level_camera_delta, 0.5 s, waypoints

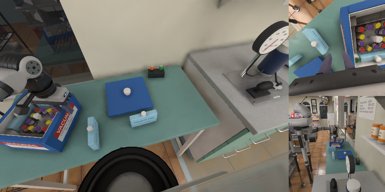R -320 436 269, 1 100 0, -100 1 8, 34. Base. Head -16 52. Camera 598, 0 79 62, 100 0 0

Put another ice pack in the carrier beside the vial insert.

R499501501 B483489500
